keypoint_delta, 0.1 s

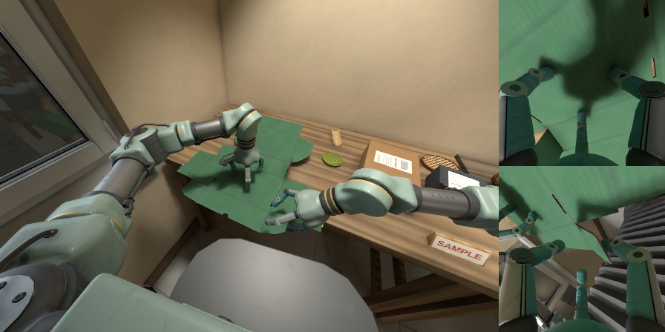R 80 441 240, -65 74 18, -1 22 -97, 60, tips 0 -38 146, 34 20 147, -32 18 147. L -9 478 436, 1 100 0, -90 1 44, 96, tips 0 56 147, 48 -27 147, -49 -28 147. Base. Camera 496, 0 70 71, 100 0 0

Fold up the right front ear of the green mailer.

R477471512501504494501501502t500500500i499499499m500500500 L501506498491499505503502498t500500500i506496500m498499500 B500500500
